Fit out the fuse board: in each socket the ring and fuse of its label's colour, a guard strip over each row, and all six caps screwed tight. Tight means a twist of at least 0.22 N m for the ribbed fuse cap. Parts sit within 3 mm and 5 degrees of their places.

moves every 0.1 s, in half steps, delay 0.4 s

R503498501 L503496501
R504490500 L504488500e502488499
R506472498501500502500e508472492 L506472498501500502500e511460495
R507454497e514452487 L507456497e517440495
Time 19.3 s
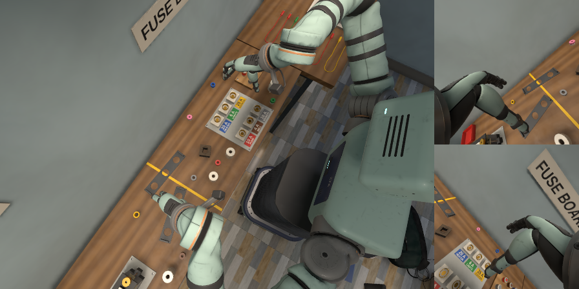C573 R524629339500600500410500543080t513490603i518589604m503590605e596596383 L479647255500600500590500456081t513510603i518411604m503410605e513629176

R508446499e514448487 L508446499e513438499
R506450499e510452489 L504448500e508446503
R501460502e507456491 L499458503e506452504
R495468504e505458491 L496468502e505458502
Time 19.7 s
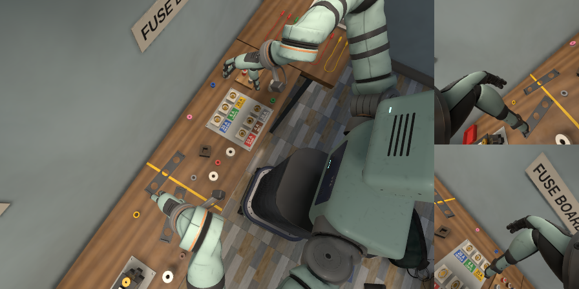C573 R524623338500600500410499543080t513490603i518589604m503590605e598590381 L479642255499600500590501456081t513510603i518411604m503410605e516621175

R495482504e502466495 L497480503e505466502
R499496503499500498500e499486498 L501494502e501482502
L503500501500500500500
R503498501
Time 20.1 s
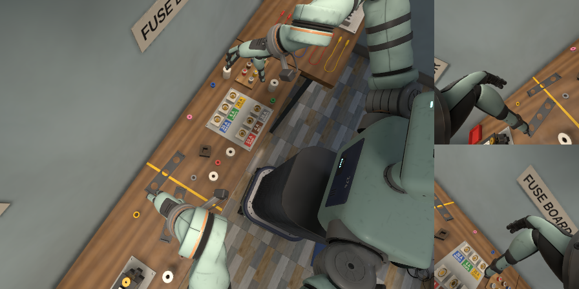C573 R524614338500600500410500543080t513490603i518589604m503590605e601579379 L479632255499600500590501456081t513510603i518411604m503410605e518610175

L500494500500500500500
hold
B500497499
L506494499 B499487495
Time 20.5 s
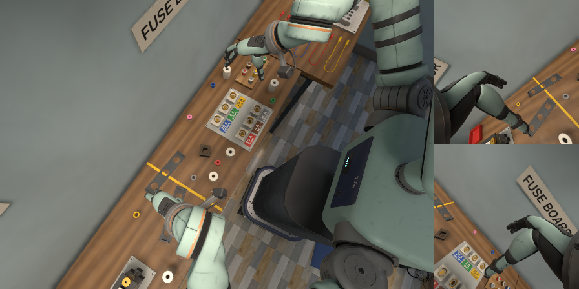C573 R524614339501600500410501543080t513490603i518589604m503590605e601577378 L479633255500600500590500456081t513510603i518411604m503410605e518608175

B499472490
B498458485
B497451482
B497450482
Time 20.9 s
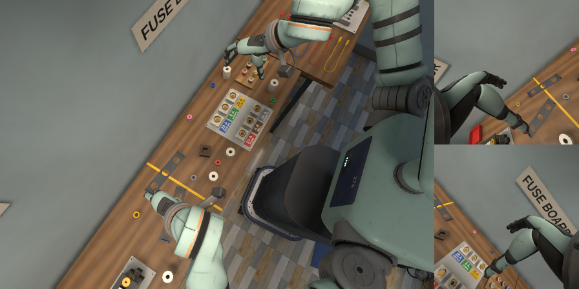C573 R524613340501600501410501544080t513490603i518589604m503590605e603577381 L479633256500600501590500456081t513510603i518411604m503410605e519607177

B498456484
B499469488
B499486494
hold
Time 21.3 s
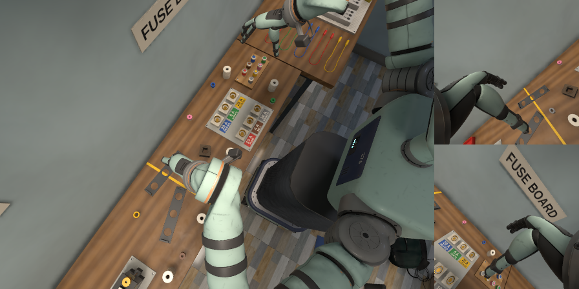C573 R542614369500600499413501549080t513490603i518589604m503590605e619577399 L492632288500600499587500451081t513510603i518411604m503410605e524607201

hold
hold
hold
hold
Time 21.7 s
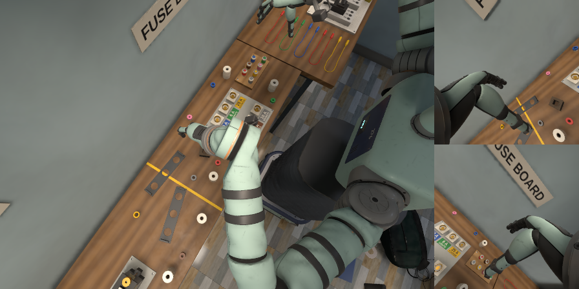C573 R545613372501600500414501550080t513490603i518589604m503590605e625577405 L494632292500600500586500450081t513510603i518411604m503410605e528608209

hold
hold
hold
hold
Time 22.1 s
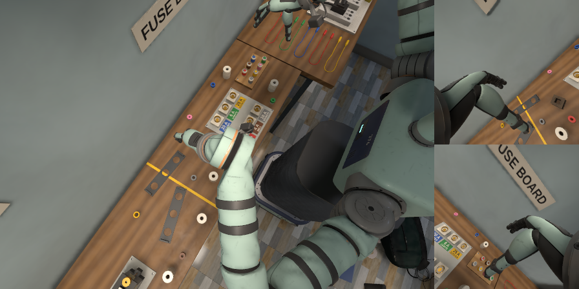C573 R545613373501600500414501550080t513490603i518589604m503590605e626577406 L494632293500600500586500450081t513510603i518411604m503410605e527607209

hold
R503500501498500501500
R500506496492502502500
R493514483482504500500e490510503
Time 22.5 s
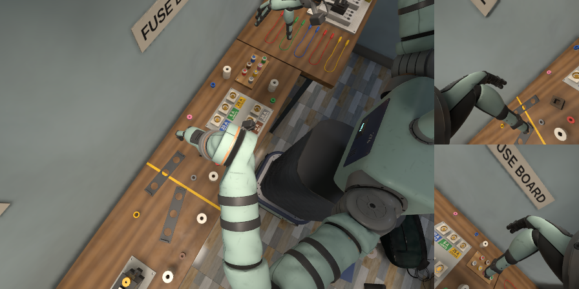C573 R545613372501600500414501550080t513490603i518589604m503590605e625577406 L494632292500600500586500450081t513510603i518411604m503410605e527607209

R487524471473504501500e486512503
R483532459462508502500e480520504
R479536448451512501500e477528508
R476540438438518499500e473536510
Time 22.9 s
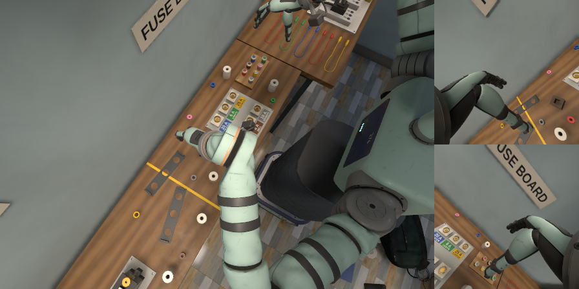C573 R544615370500600493414504551080t513490603i518589604m503590605e624578406 L494632293500600500586500450081t513510603i518411604m503410605e527608209

R474538430427524495500e473538510
R470536423416532490500e469546510
R467526420403542484500e469560514
R463516422394550475500e468564512
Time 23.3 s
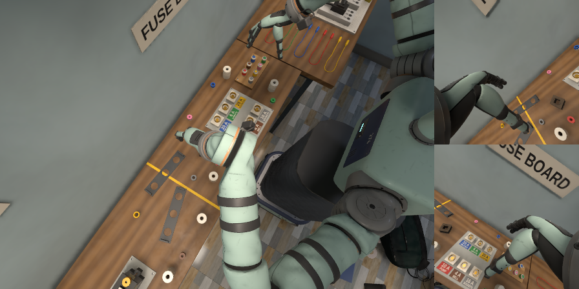C573 R538625355498588452421528555080t513490603i518589604m503590605e620584408 L494632292500600500586500450081t513510603i518411604m503410605e527607209

R457506432384556464500e472568511
R450498449376564455500e472580511
R443496469370568442500e472588508
R436494491363570434500e478590505
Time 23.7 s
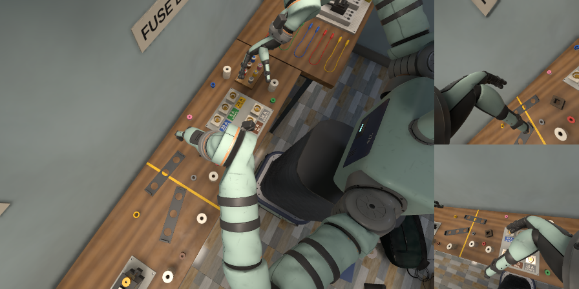C573 R531629339486544411442569543080t513490603i518589604m503590605e613595410 L494632292500600500586500450081t513510603i518411604m503410605e527607209

R433504515359570426500e479590500
R435520532355568418500e481594494
R438538546351564416500
R448556555349562415500
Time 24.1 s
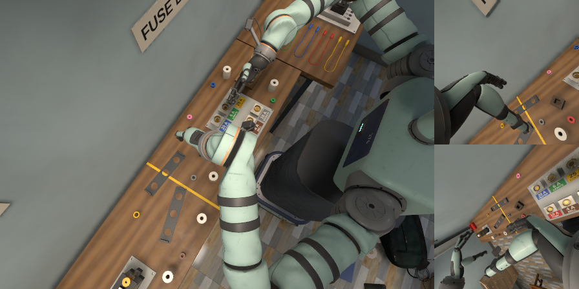C573 R516626332441471424486596474080t513490603i518589604m503590605e607612411 L494632292500600500586500450081t513510603i518411604m503410605e527607209

R459576563348562418500e494592480
R472592567350566421500e499590478
R488602572353572428500e504582478
R506602571368576434500e506568481
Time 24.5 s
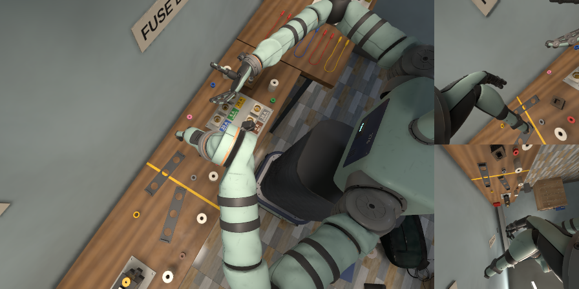C573 R500635343402483501495520402080t513490603i518589604m503590605e604631409 L494632292500600500586500450081t513510603i518411604m503410605e527607209

R522590567389576441500e508552485
R537578562415570446500e505536488
R546560553436562452500e505522493
R551546545453554455500e504512495
